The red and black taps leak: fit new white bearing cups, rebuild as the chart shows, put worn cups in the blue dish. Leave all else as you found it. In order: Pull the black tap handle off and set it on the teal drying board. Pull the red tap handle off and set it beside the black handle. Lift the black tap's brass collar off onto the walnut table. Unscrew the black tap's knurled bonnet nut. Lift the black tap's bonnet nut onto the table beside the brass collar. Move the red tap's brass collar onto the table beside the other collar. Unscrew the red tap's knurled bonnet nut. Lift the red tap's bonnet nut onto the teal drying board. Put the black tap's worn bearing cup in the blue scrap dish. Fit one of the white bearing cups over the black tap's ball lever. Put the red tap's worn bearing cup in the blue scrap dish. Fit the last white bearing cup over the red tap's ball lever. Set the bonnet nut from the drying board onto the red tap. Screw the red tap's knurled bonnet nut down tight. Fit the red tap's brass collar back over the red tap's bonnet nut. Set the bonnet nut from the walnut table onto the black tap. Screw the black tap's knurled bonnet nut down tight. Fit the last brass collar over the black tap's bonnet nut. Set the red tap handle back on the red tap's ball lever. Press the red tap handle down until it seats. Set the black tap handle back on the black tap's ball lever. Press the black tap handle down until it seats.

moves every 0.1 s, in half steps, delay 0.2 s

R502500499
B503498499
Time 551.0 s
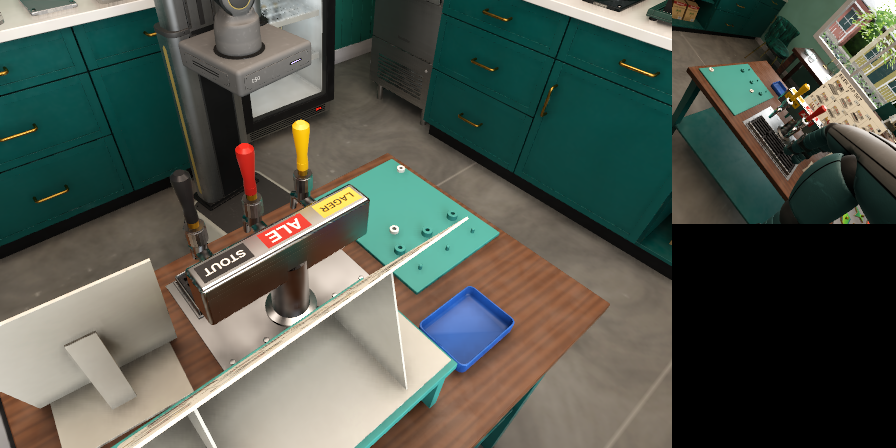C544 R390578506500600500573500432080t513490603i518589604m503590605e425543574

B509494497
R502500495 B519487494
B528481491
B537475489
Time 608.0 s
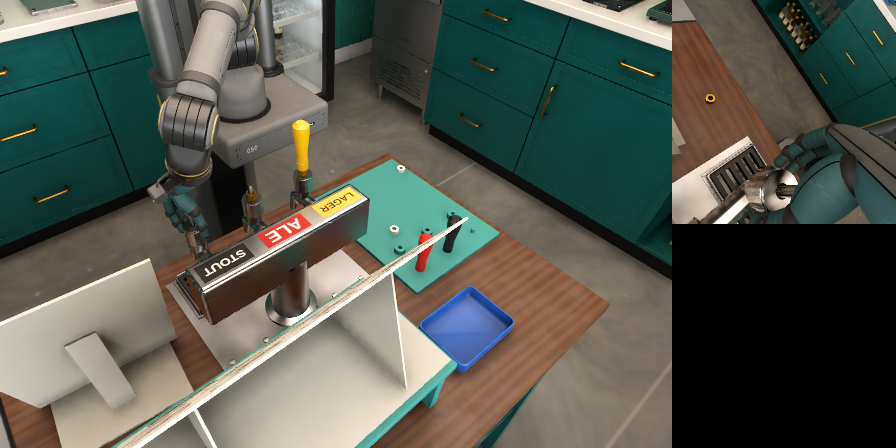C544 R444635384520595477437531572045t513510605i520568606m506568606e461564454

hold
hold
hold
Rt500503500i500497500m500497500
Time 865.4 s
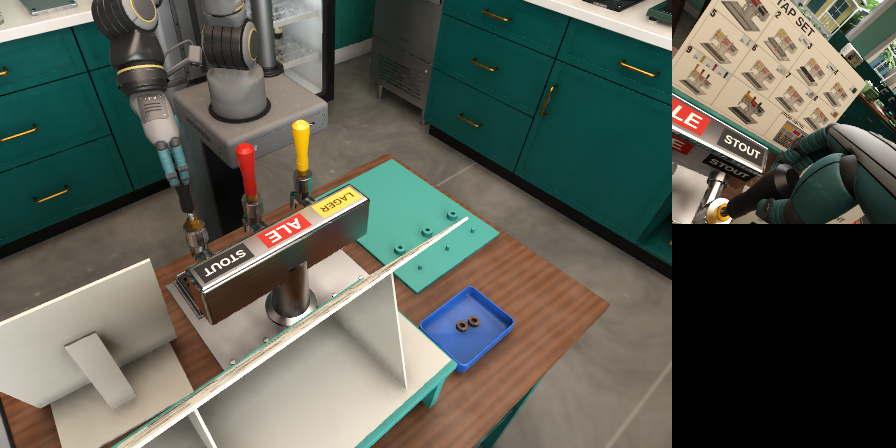C544 R444606384503600499532498405021t513522604i520555605m506555605e443544484

R499510498
R499510498
R499510498
R502512499
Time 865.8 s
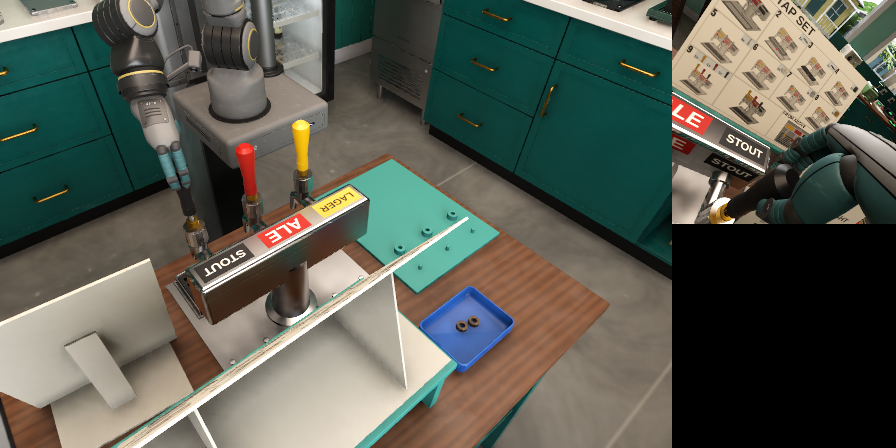C544 R444608384503600499532498405021t513522604i520555605m506555605e443544484

R502512499
R502512499
R502512499
R500512500
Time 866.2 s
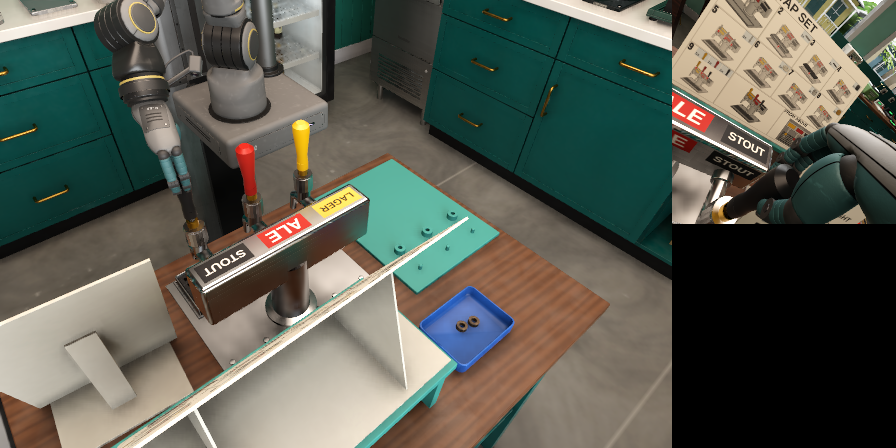C544 R444610384503600499532498405021t513522604i520555605m506555605e442544483

R500510500
hold
hold
hold
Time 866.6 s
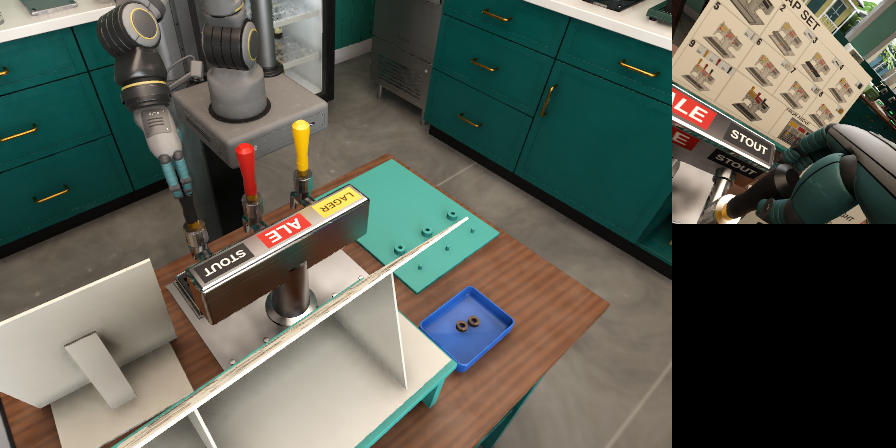C544 R444611384503600498532497405021t513522604i520555605m506555605e442544483

R501504497t501508498i499495499m500497499
R501504497500498500500t500501500i500500501m500500501
Rt500499500i500501500m500501500
Rt500498500i500502500m500502500
Rt500498500i500502499m500502499
R500498500t500497500i500503500m500503500
R500486500500502500500t500494500i500507500m500507500
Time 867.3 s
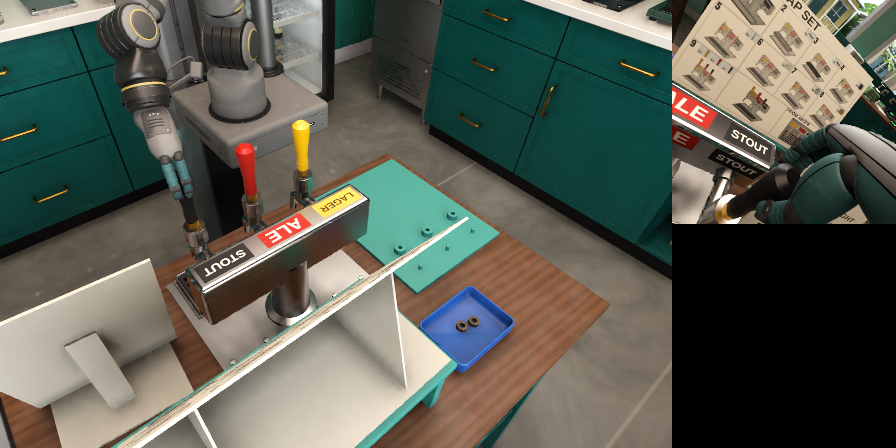C544 R444612384503600498533497406025t513520604i520557606m506557605e442544483

R500470500
R502456499
R501450502
R496454512502500504500m500501500
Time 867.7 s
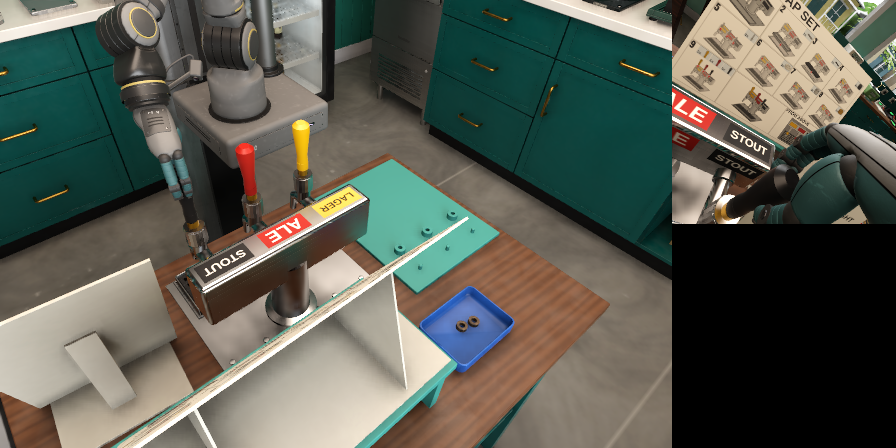C544 R444608384503600498532497405037t512514604i520564606m506564605e443544484

R493464525502500506500
R493478531502500506500
R493492531502500506500
hold
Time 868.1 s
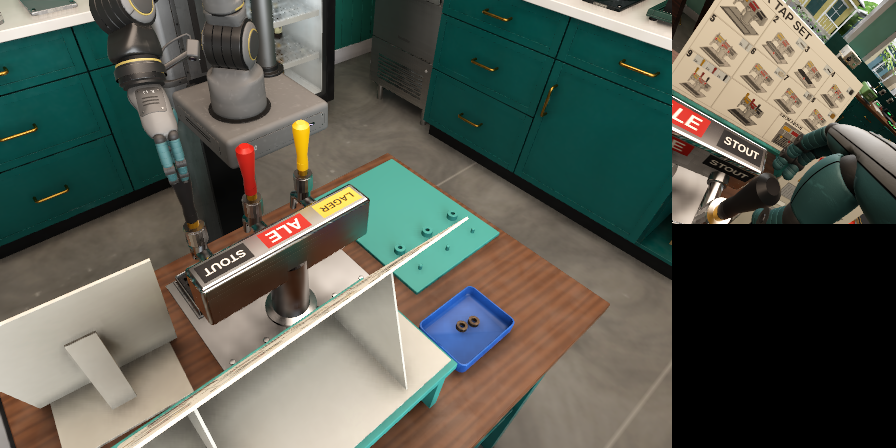C544 R443602387501600499532499405038t512514604i520564606m506564605e443543488

hold
R499500503
hold
hold
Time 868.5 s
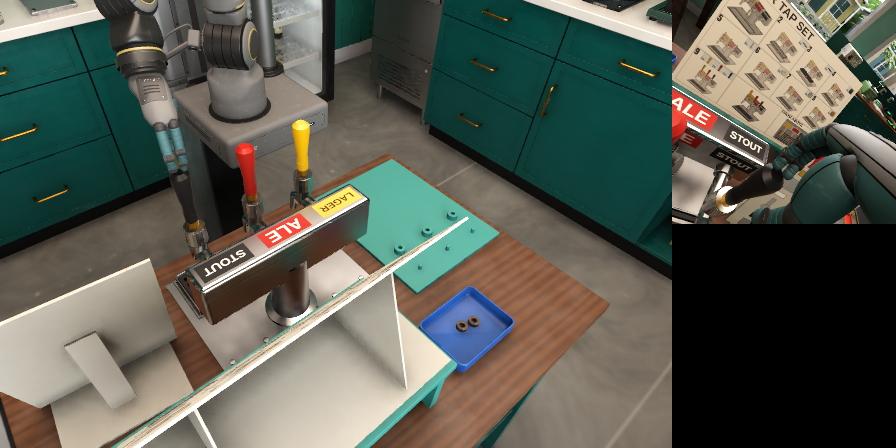C544 R442602390500600500532500405038t512514604i520564606m506564605e444543490

hold
R499500498
R497502497
R497504497
R497508497
R499512498
R499514498
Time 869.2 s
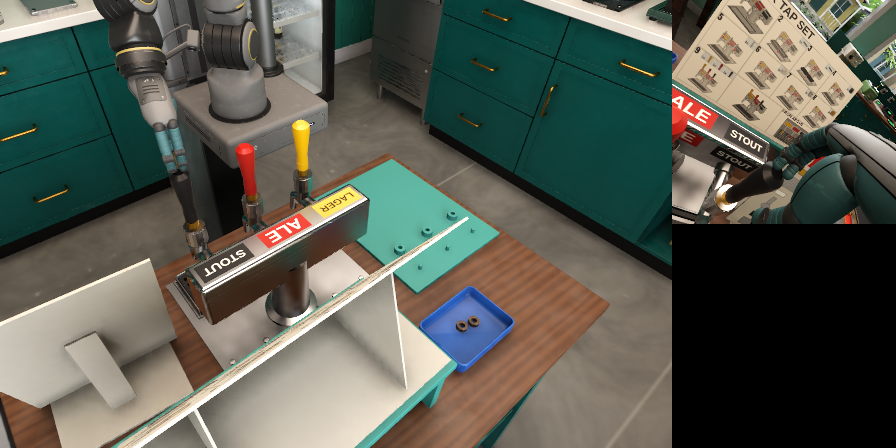C544 R442603390500600500532500405038t512514604i520564606m506564605e444543490

R500516500502500499500
R500520500
R499524498
R499526498
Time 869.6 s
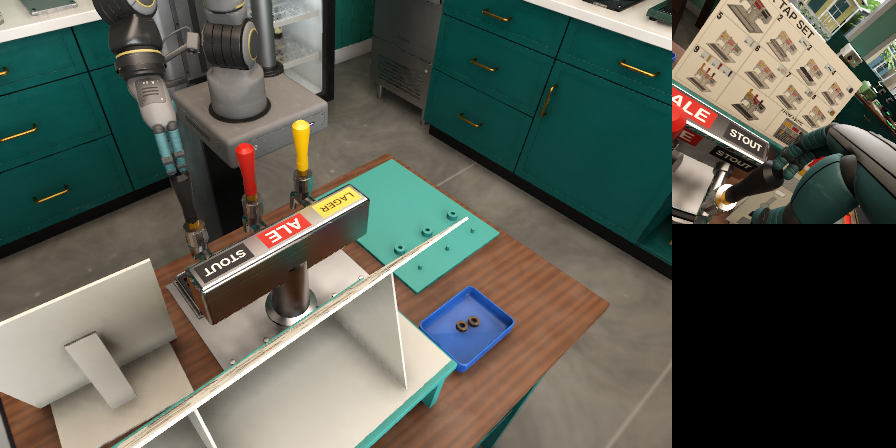C544 R442603390500600499532499405038t512514604i520564605m506564605e444543490

R499530498
R500502496500500500500
R501500497503500501500i500501500m500501501
hold
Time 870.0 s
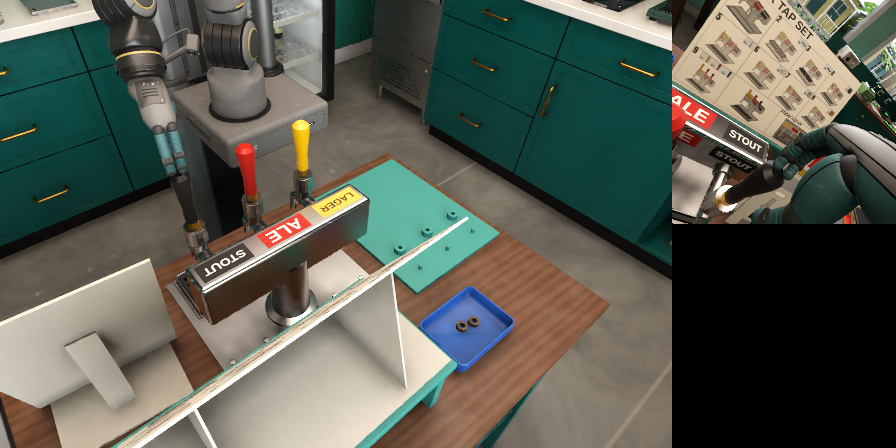C544 R442603390501600497532497405038t512514604i520564605m506564605e444543490

Rm499501501
hold
R500502500503500501500
hold
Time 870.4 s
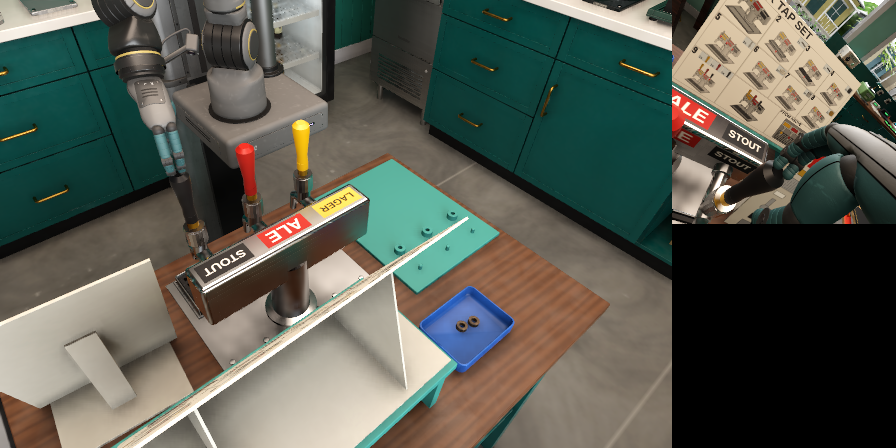C544 R442603389501600498532498405039t512514604i520565605m505565605e444543490

R499496503504500500500t500494500i500506500m500508500
R498484505t500489500i500510500m500514500
R489466515t500490500m501515500
R474448532i500506500m501507500
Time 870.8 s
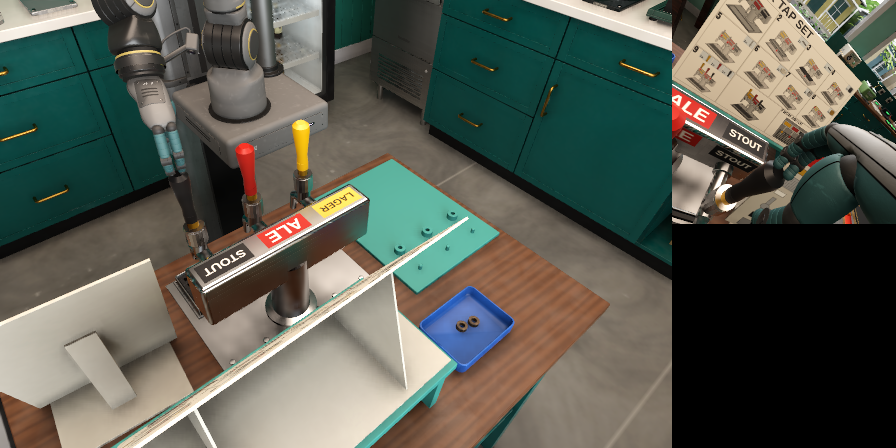C544 R442603390500600499532499405044t512511604i520568605m505568606e444543490

R461438548m501500500
R452432558m500497500
R452438558
R457444554
